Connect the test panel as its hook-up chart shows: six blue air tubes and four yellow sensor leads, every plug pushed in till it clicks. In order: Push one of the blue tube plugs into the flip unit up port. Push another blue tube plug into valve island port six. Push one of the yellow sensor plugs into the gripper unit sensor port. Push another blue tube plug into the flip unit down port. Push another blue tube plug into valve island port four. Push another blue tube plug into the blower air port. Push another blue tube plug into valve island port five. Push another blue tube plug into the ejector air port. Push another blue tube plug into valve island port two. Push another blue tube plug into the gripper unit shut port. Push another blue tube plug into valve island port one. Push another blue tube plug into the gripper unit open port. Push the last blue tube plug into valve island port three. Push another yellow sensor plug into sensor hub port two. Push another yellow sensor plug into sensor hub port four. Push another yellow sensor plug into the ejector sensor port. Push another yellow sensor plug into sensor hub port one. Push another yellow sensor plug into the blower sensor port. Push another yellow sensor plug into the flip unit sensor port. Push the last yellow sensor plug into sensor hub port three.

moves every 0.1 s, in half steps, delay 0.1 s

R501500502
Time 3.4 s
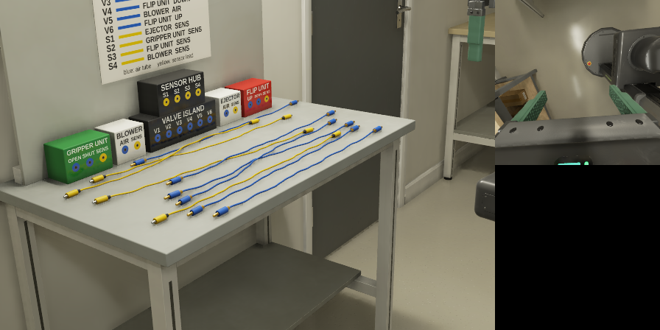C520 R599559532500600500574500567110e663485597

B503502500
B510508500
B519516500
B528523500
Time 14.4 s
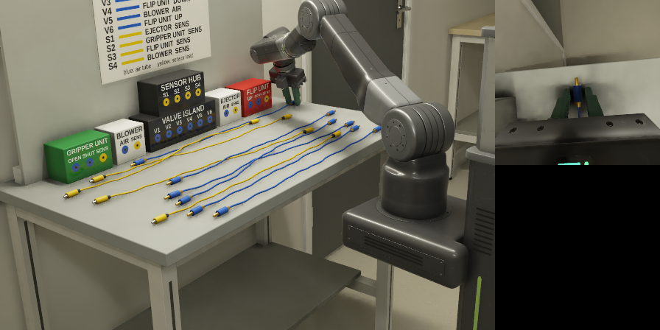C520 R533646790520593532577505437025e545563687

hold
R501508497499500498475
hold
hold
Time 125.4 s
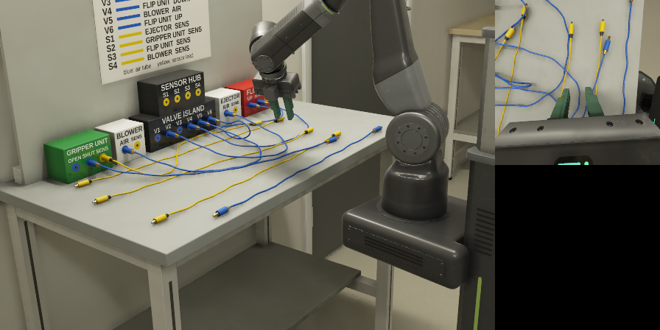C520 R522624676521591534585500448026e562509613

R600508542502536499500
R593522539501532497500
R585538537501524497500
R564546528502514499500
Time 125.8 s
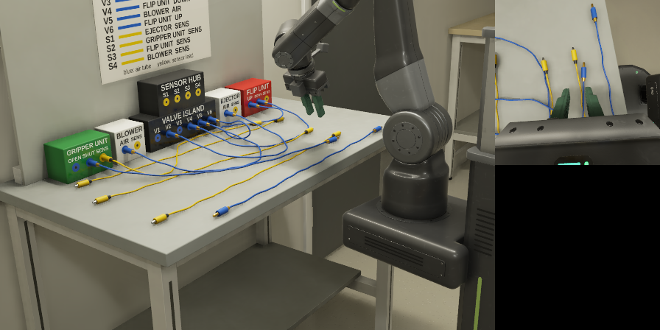C520 R543627685529592528568500427026e566509617

R536548514
R512536505
R503516501500500500500
R500502500
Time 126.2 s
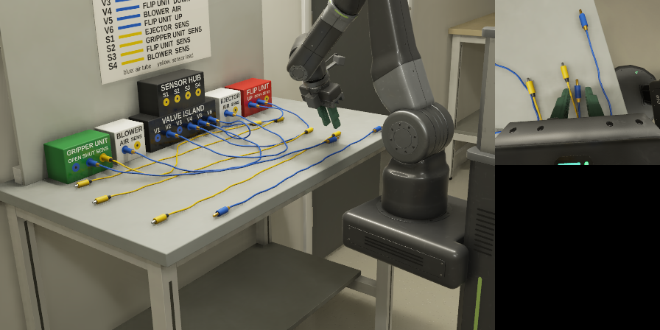C520 R552636689531591526564500423026e563511625

hold
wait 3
R499500498
hold
hold
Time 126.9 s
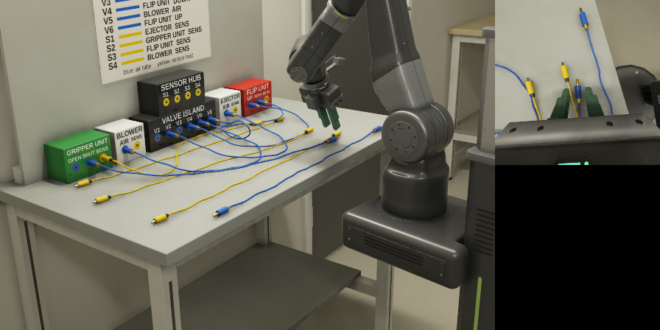C520 R552636689531591526563500423026e562511625

hold
R500504500500500500496
R500512500
R502520499
R501528497500502500500
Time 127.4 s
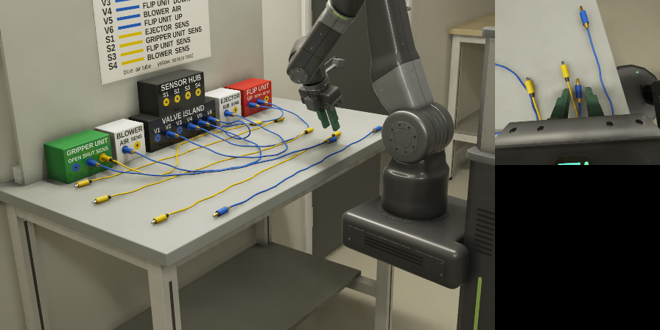C520 R552638689531591526563500423025e562512626

R501534497
R500534500
R500524500
R502514499
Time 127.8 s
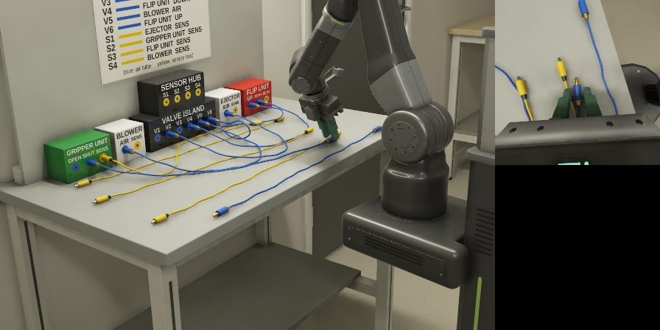C520 R552645689532591526563500422022e557514631

hold
R501504497500500500478
hold
hold
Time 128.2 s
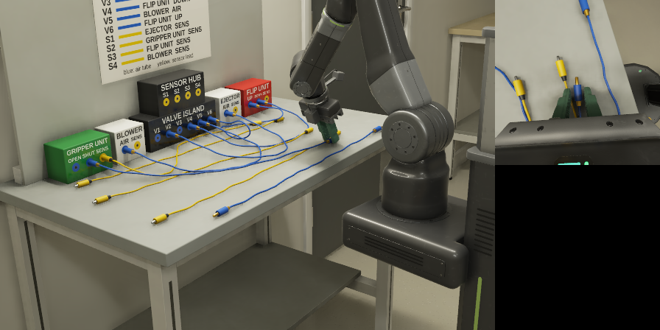C520 R552646689531591526563501422023e556515632

hold
hold
hold
R503500498
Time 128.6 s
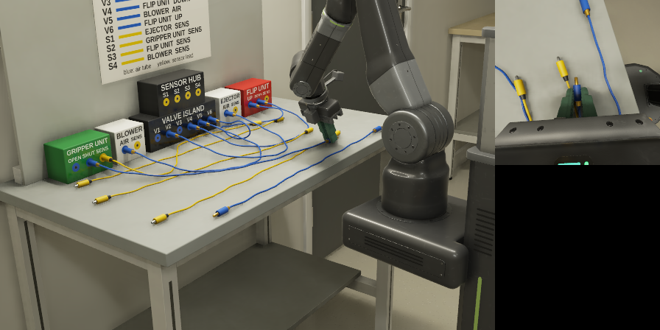C520 R551646689531591527563501422013e556515632

R502484496
R498462497497498499500
R484436495500494500500
R468420493500488500500
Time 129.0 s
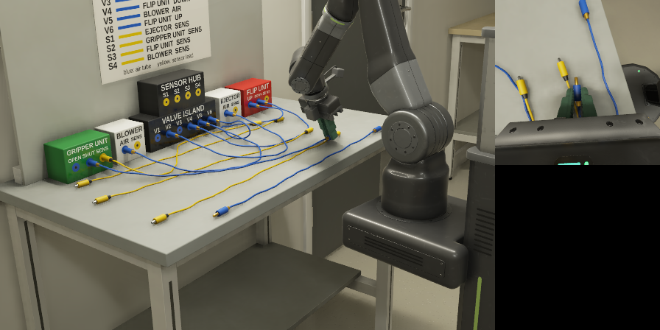C520 R551642689531591526563500423013e559513629

R451428486500478500500
R438444484500468500500
R431464484500464500500
R429478485500464500500
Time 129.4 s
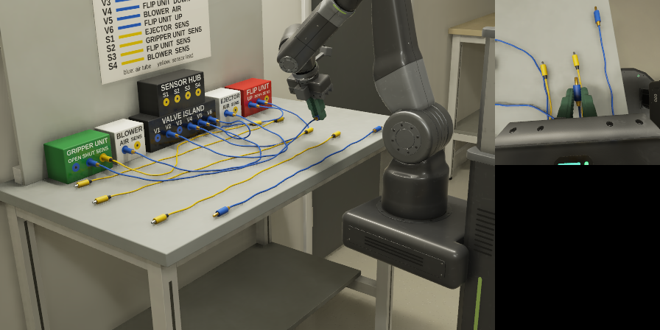C520 R541627686527591531575500433013e565509618

R427488484500464500500
R424494483500464500500
R426498482500464500500
R427500484498464501500
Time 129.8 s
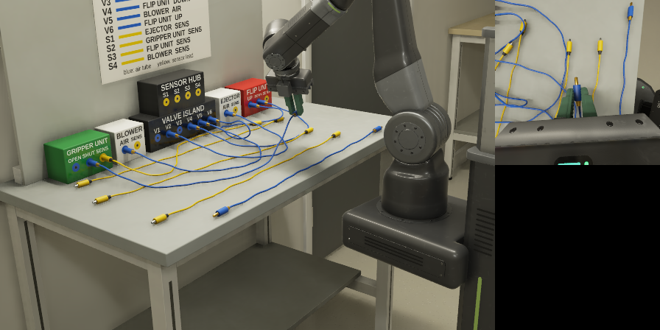C520 R526624683518591537590500456013e563509615

R426500482498462501500
R426500482500462500500
R424498483501464502500
R427500484499464503500
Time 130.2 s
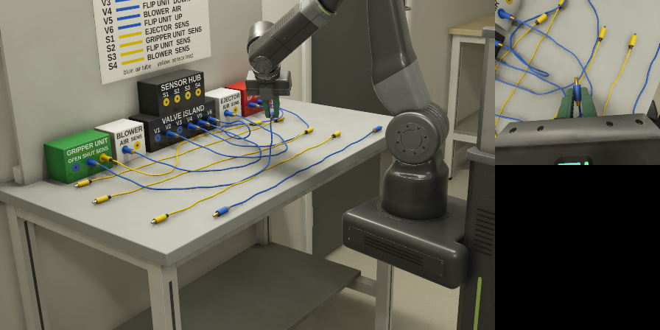C520 R509624679508591540598499482013e559510614

R426500482498464501500
R426500482500464500500
R426498482501462502500
R427498484500462500500
